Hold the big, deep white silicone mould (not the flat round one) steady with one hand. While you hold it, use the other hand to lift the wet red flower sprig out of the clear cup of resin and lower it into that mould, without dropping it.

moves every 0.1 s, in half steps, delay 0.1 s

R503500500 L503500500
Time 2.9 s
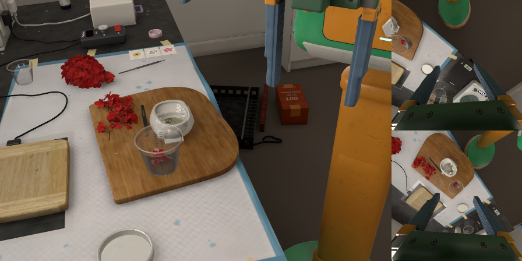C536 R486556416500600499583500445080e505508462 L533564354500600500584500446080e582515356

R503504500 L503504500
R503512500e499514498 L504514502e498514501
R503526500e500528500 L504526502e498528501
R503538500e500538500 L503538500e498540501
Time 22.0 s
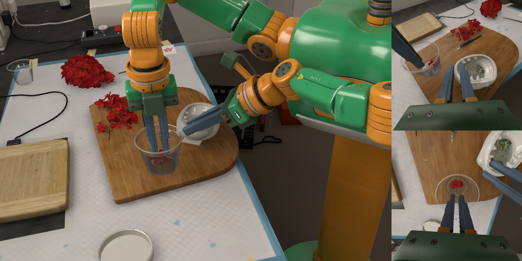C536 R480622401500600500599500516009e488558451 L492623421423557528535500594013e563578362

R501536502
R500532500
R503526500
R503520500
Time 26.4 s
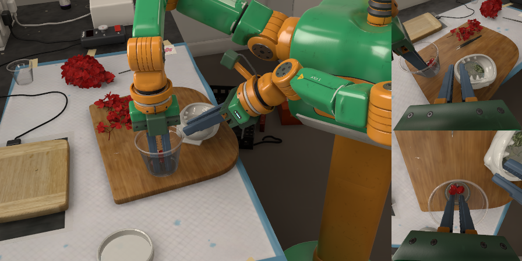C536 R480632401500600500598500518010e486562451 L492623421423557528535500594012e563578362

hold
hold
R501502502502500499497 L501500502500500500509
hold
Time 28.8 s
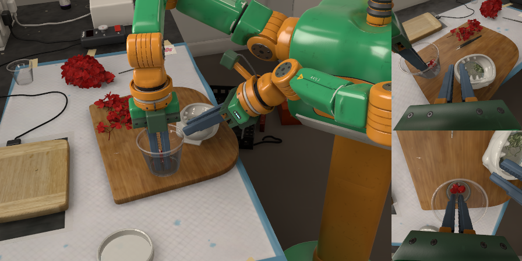C536 R480631401500600500598500518006e486561451 L492623421423557528535500594012e563578362

R501508502
hold
hold
hold
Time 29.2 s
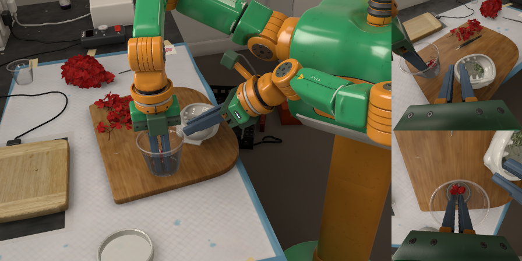C536 R480632401500600499598500518006e486561451 L492623421423557528535500594012e563578362

R503502500502500499497
hold
hold
hold
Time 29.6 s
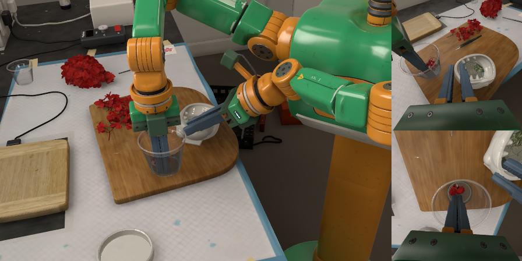C536 R480632401500600500598500518000e486561450 L492623421423557528535500594012e563578362

hold
hold
R501500502
R501496502
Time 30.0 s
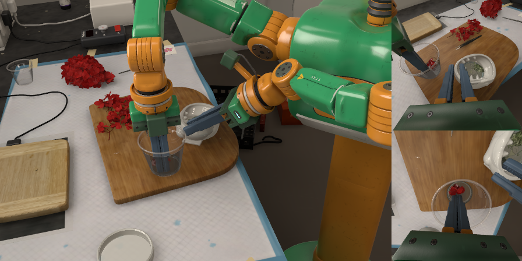C536 R480632401500600500598500518000e486561450 L492623421423557528535500594012e563578362

R503492500
R503488500
R503484500
R503484500
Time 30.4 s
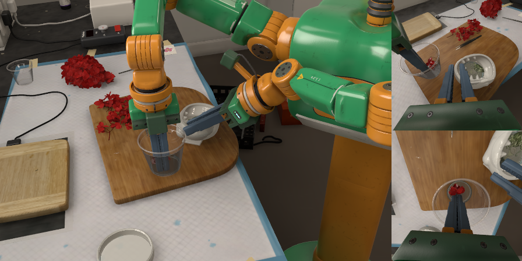C536 R480631401500600500598500518000e486561450 L492623421423557528535500594012e563578362

hold
hold
hold
R501478502
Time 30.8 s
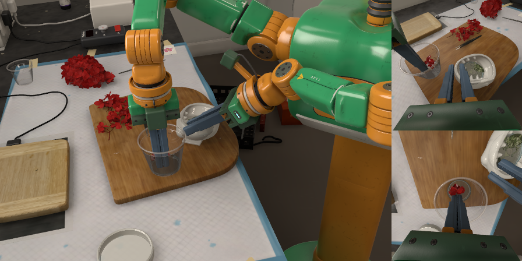C536 R480629401500600500598500518000e487560451 L492623421423557528535500594012e563578362

R501456502
R503446500
R504444502
R506446508501504502500
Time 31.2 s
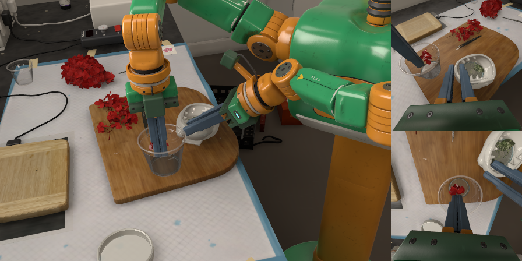C536 R480621401500600500598500518000e488558451 L492623421423557528535500594012e563578362

R511454514501510502500
R520472528500522500500
R527488540500532500500
R531496547500536500500
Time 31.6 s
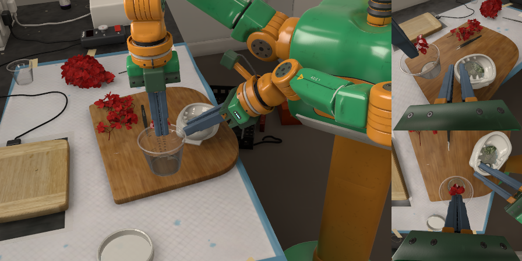C536 R482612404500600500600500509000e490556454 L492623421423557529535500594012e563578362

R532498549502536499500
R532500549503536500500
R532504549503538500500
R532506549502538499500e506536536
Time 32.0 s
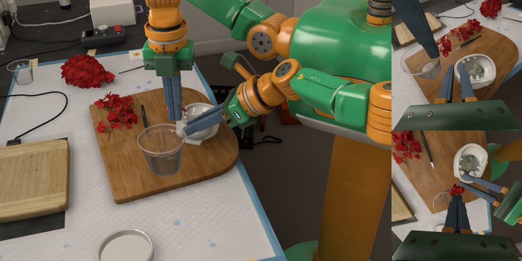C536 R489611415499600499598501479000e491564466 L492623421423557529535500594012e563578361

R533510548502536499500e515528537
R532512546503536500500e526512538
R528516541503534500500e538496541
R520524528502522499500e536488532
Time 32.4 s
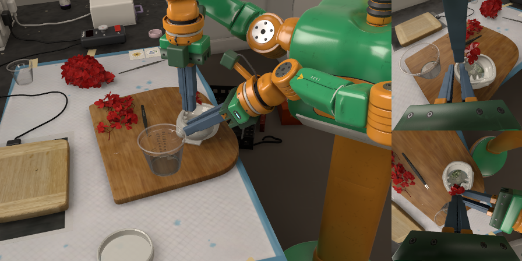C536 R494613424499600499590501457000e494568473 L492623421423557528535500594012e563578361

R511528514e522494518
R505520503
hold
R503500500
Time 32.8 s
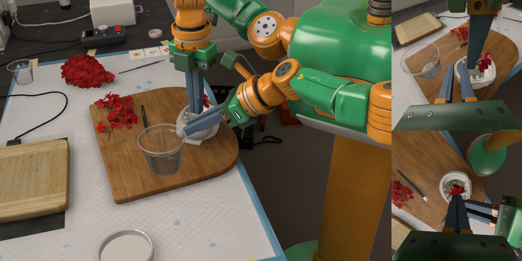C536 R497618427499600500586501448000e500566477 L492623421423557528535500594012e563578361

hold
R501500502
R499512506500496500500
R496524508500492500500
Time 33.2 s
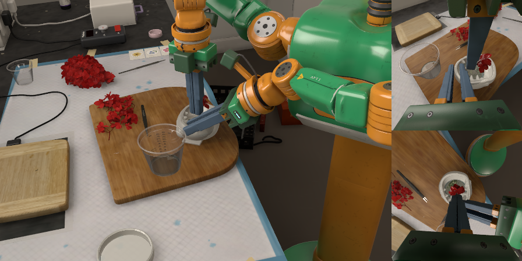C536 R496618427499600500586501448000e500566477 L492623421423557528535500594012e563578362

R498528504500492500500
R501528502
R503528500500500500500
R500524500
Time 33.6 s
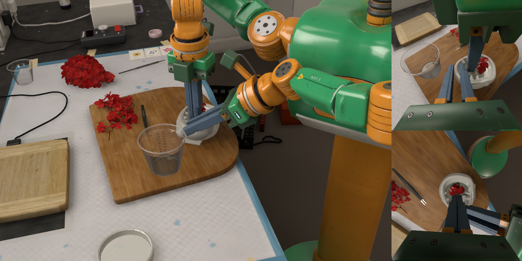C536 R496624428500600500588500452000e501567479 L492623421423557528535500594012e563578361

R499518498
R500512500500500500500
R500506500
R503502500
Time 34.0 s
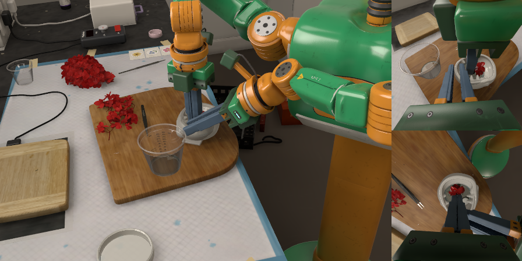C536 R495629428500600500588500452000e501568479 L492623421423557528535500594012e563578361

hold
hold
hold
hold
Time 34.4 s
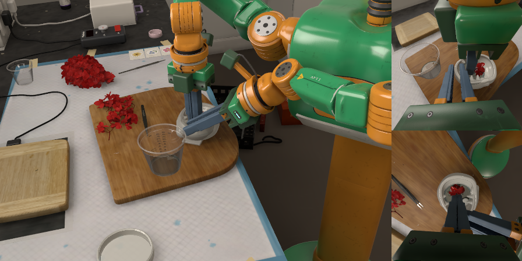C536 R495629428500600500588500452000e501568479 L492623421423557528535500594012e563578361

R502500499500500500509
hold
hold
hold
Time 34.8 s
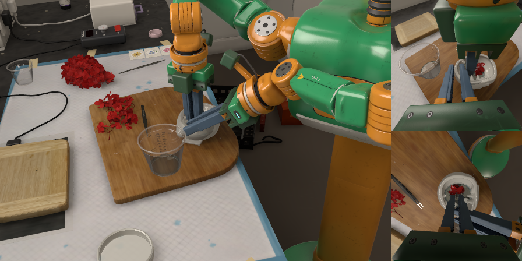C536 R495629428500600500588500452008e500568478 L492623421423557528535500594012e563578361

hold
hold
hold
hold
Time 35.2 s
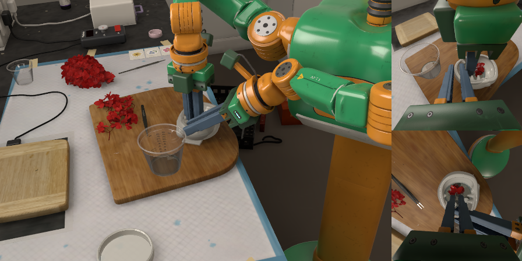C536 R495629428500600500588500452008e500568478 L492623421423557528535500594013e563578361

R503494500
R506484501
R507470502
R506456501
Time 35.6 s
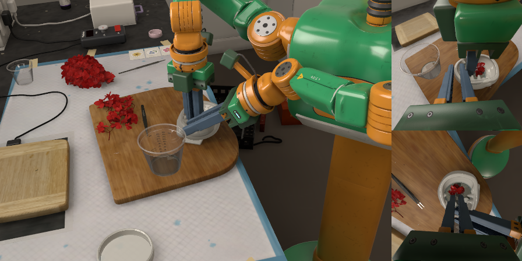C536 R495627428500600500588500452008e501567479 L492623421423557529535500594013e563578361

R503454500
R501458502
R501470502
R502484499
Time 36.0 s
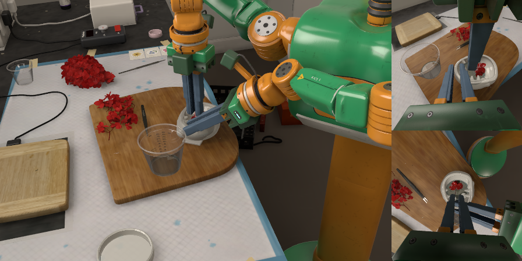C536 R496619429500600500588500452008e501567478 L492623421423557528535500594013e563578361

R502496499
hold
hold
R503500500500500503518 L501500502500500500513
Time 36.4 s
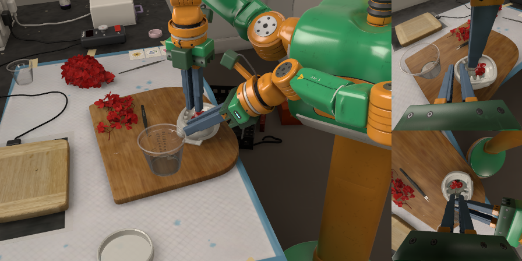C536 R496617428500600500588500452008e500567478 L492623421423557528535500594013e563578361

hold
R501498502500500500500
R504498499
hold
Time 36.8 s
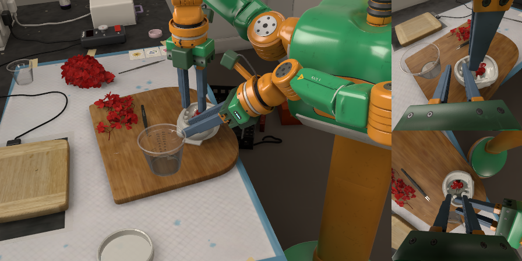C536 R495617429499600500588501452026e501566478 L492623421423557529535500594025e564578361

hold
L503492500
L504476499
L510462497
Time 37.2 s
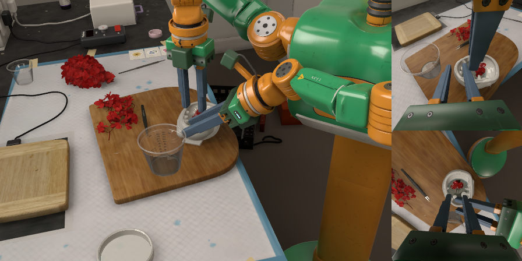C536 R495617429499600500588501452026e501566478 L492623421423557529535500594025e564578361

L518460493
L531466485
L548472474
L559478465
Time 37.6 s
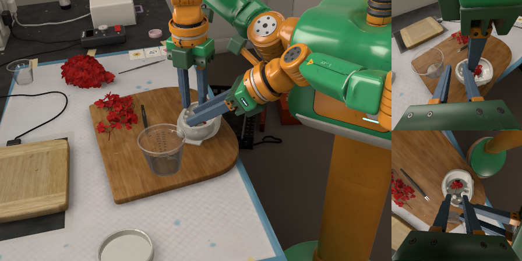C536 R496617429500600500588500452026e501566478 L496615419423557528535500594026e567572358

L564482461e543490458
R502498499500508500500 L565482463e547492459
R499494496500522500500 L564484464
R499492493501534502500 L553486470
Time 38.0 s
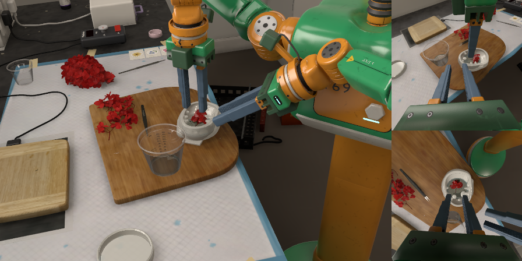C536 R496617428500600500587500450026e501566478 L509610411423557529535500594026e576569349

R501492492500538503500 L542490476
R502492493498538501500 L527494486
R501492494500538500500 L513498494
R499492493500538500500
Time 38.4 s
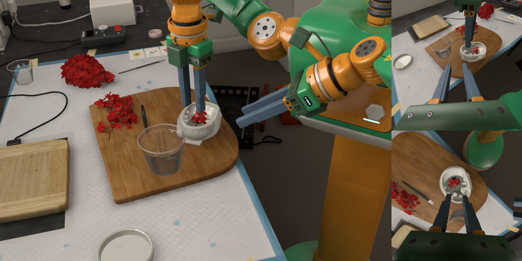C536 R495615427500600500570500429026e501563477 L518608406423557529535500594026e585567343

R499492493500536500500
R499492493500536500500
R501494492498538501500
R501496492498538501500
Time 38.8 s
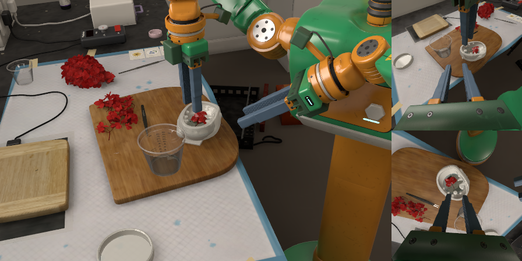C536 R495613425500600500548500412026e502559475 L518608406423557528535500594026e585567343

R501500494500536500500
R501504494500538500500
R501508492500538500500
R501508492500538500500
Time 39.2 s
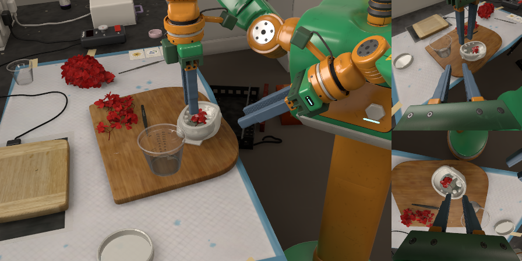C536 R494614424500600500521500402026e503556474 L518608406423557528535500594026e585567343

R499506493498538501500
R499506493498536501500
R502508493498536501500
R502506493500536500500
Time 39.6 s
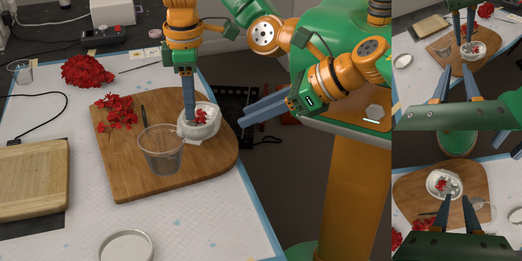C536 R494615422500600500493500400026e504552472 L518608406423557528535500594026e585567343

R501506494500536500500
R499504496501526502500
R500502497498512501500
hold
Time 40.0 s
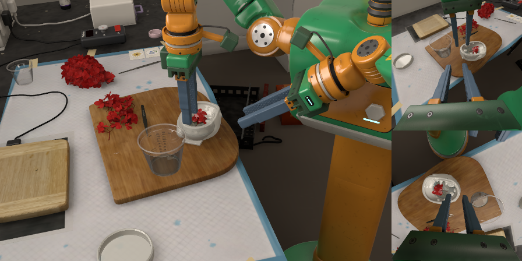C536 R493617421500600501469501405026e505550469 L518608406423557528535500594026e585567343

hold
hold
hold
R505514496500490500500
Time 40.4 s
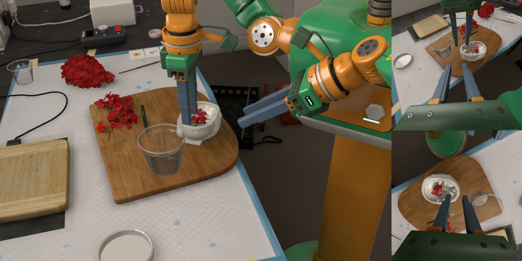C536 R493617421500600500468500405026e506550470 L518608406423557528535500594026e585567343

R505530496500482500500
R503536497500486500500
R503532500
R503518500
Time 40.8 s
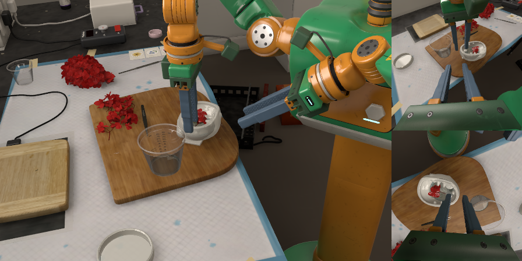C536 R493622420500600500476500403026e503551469 L518608406423557528535500594026e585567343

hold
R503500500
R503500500
R503500500501500502497
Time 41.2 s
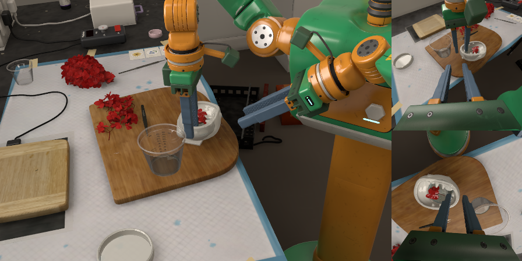C536 R494625420500600500476500403026e502552469 L518608406423557528535500594026e585567343

hold
R503498500500500500497
hold
R502500499500500500497
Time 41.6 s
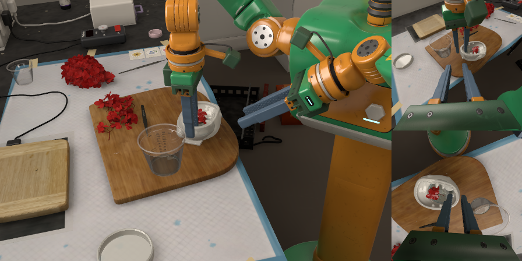C536 R494625420500600500476500403020e502552468 L518608406423557528535500594026e585567343

hold
R503500500500500500497
hold
R501500502500500500497
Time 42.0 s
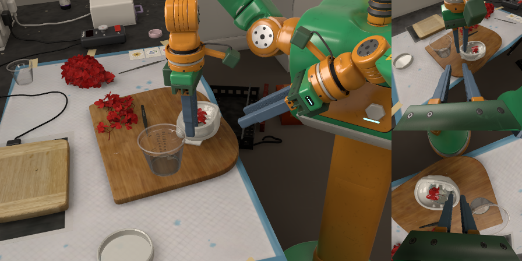C536 R494625420500600500476500403015e502552468 L518608406423557528535500594026e585567343

hold
hold
hold
R500484500
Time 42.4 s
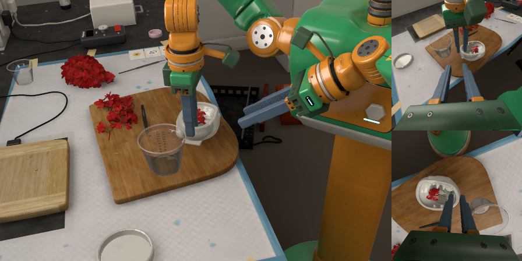C536 R494625420500600500476500403014e502552468 L518608406423557528535500594026e585567343

R498470501500498500500
R495472504500486500500
R494482505500474500497
R489492506500466500500
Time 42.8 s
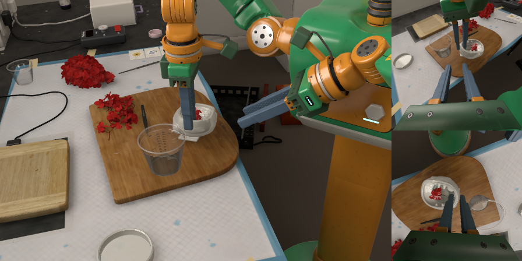C536 R492620420500600500483500401014e503552470 L518608406423557529535500594026e585567343

R487498506500462500500
R484498505500460500500
R485498507501462502500
R488500507501462502500
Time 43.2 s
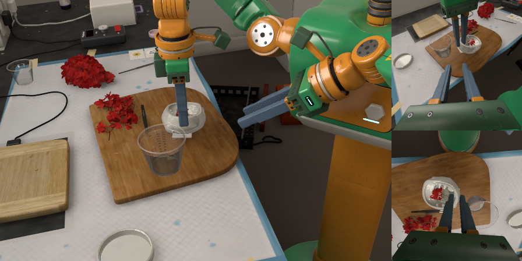C536 R489619421501600500508500400013e501555471 L518608406423557528535500594026e585567343

R489504506500464500500
R491512505500472500500
R494520502501484502500
R498522501501494502500
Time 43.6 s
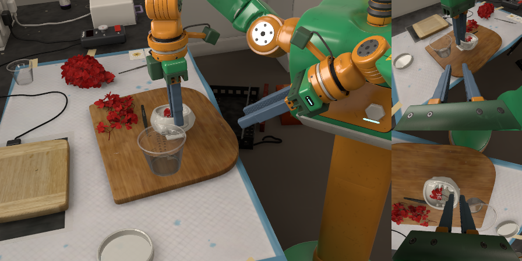C536 R486621422500600500533500405013e499559472 L518608406423557528535500594026e586567343

R501518502
R503510503
R501504502498500501497
hold
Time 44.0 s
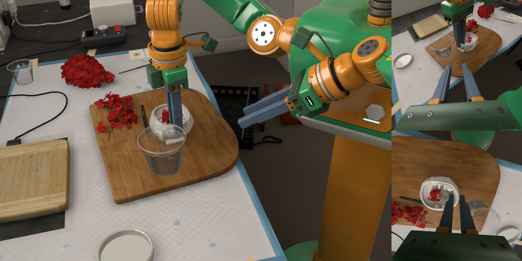C536 R486624422500600500535500406012e498560472 L518608406423557528535500594026e585567343

R501502502500500500500
hold
hold
hold
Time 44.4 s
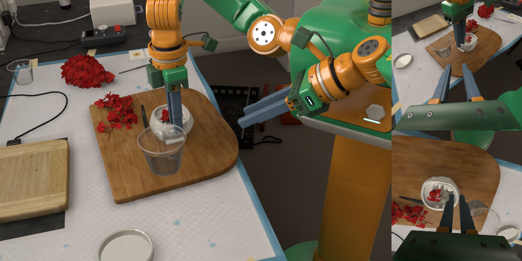C536 R486624423500600500536500407012e498560472 L518608406423557528535500594026e585567343

hold
hold
R501502502500500500513
hold
